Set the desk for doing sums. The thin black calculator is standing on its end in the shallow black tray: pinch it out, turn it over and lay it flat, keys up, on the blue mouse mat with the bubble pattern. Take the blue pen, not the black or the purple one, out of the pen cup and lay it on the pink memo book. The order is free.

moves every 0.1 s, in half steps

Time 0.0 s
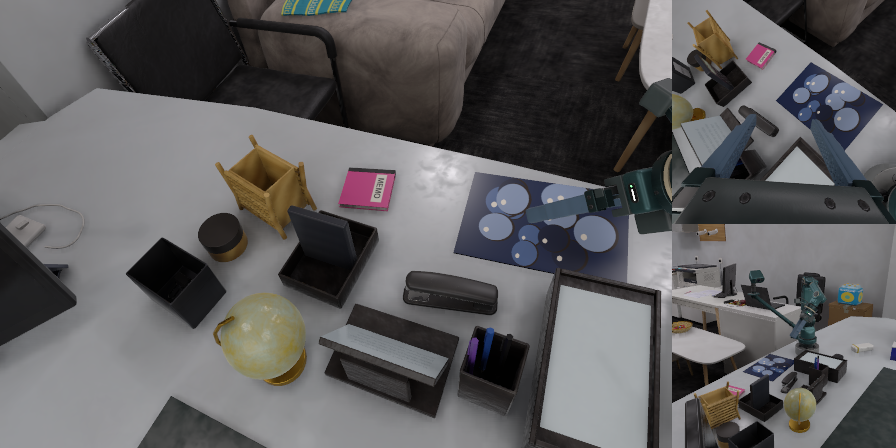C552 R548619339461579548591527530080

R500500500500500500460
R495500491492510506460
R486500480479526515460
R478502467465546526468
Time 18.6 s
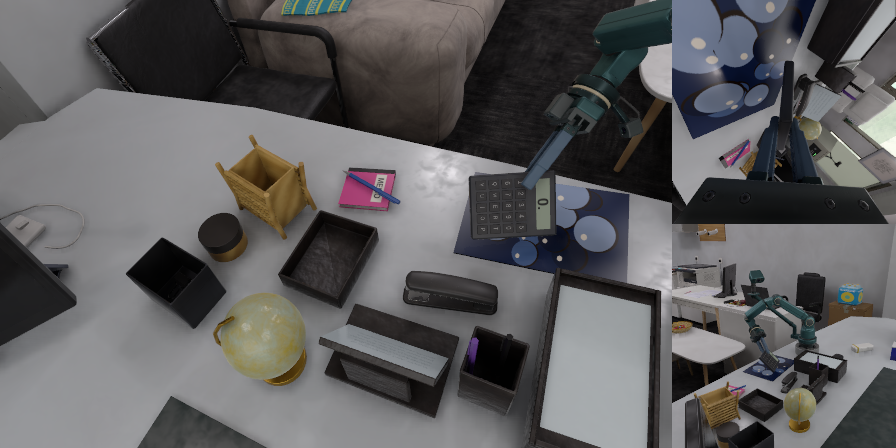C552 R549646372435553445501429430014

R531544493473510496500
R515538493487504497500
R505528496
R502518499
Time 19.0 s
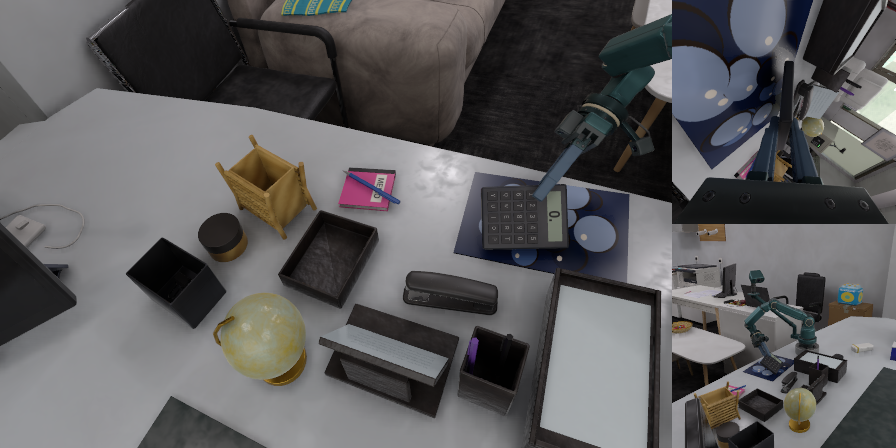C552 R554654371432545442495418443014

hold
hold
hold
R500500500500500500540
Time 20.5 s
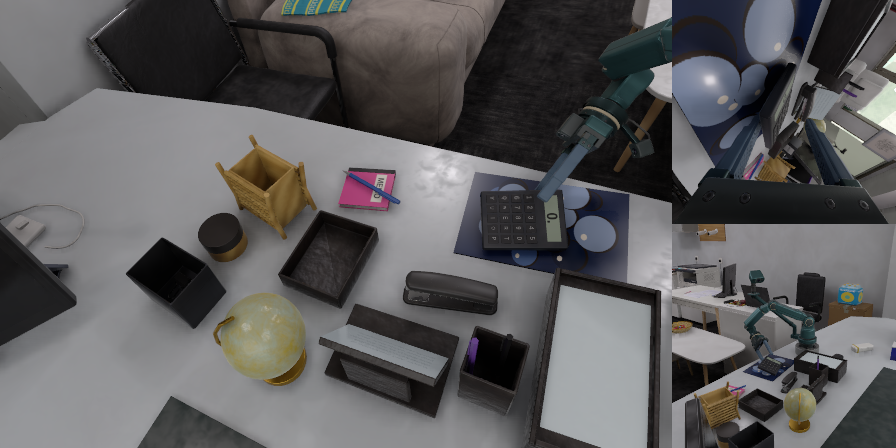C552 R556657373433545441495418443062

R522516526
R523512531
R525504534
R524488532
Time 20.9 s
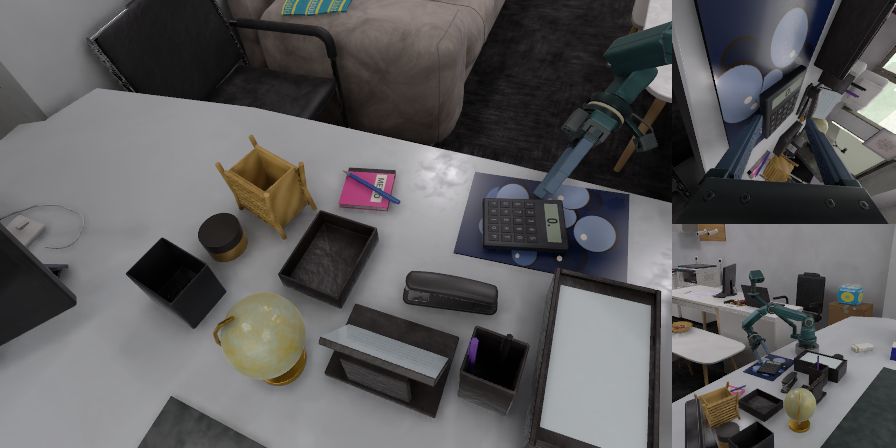C552 R560658378433545441495418443062

R521470529
R516446523
R511430517
R505428509
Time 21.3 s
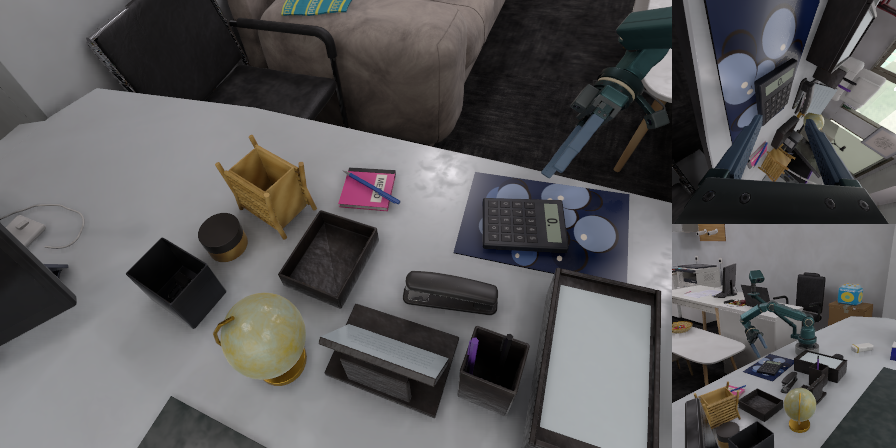C552 R563649382433545442495418443062

R501438504
R500462500
hold
hold
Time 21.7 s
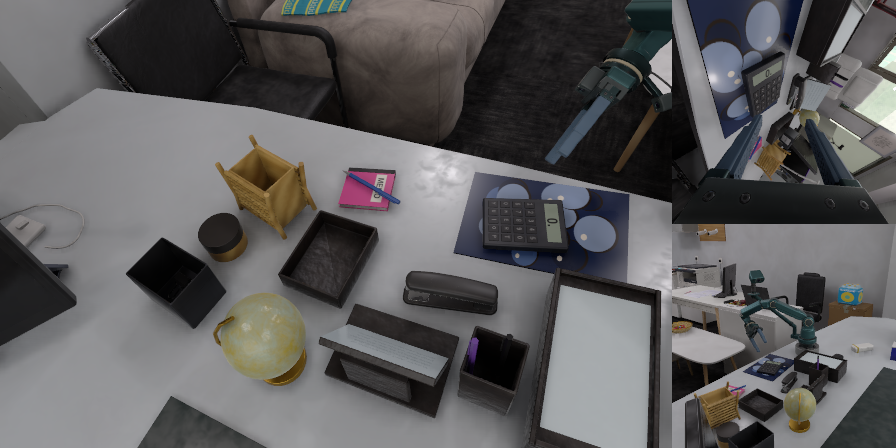C552 R563643382433545442495418443062

hold
R500500500
hold
hold
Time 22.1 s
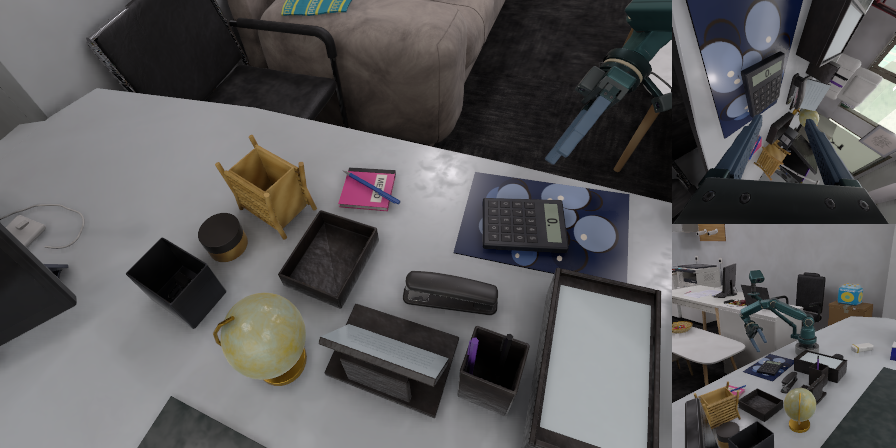C552 R563642382433545442495418443062

hold
hold
hold
hold
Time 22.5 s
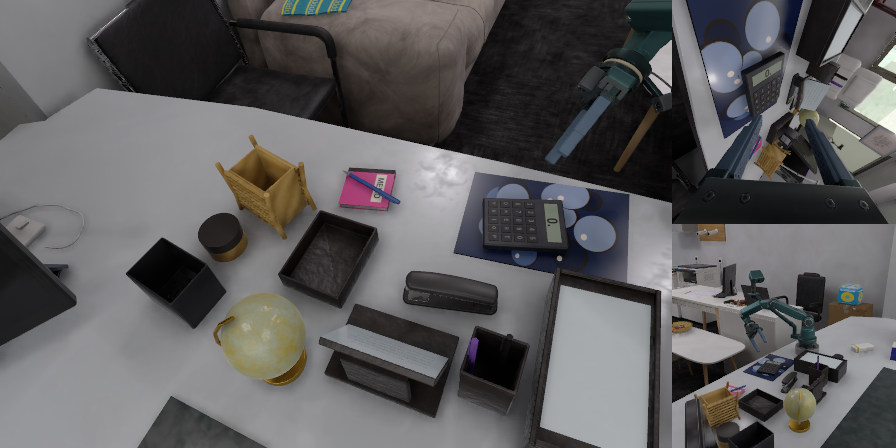C552 R563643382433545442495418443062

done
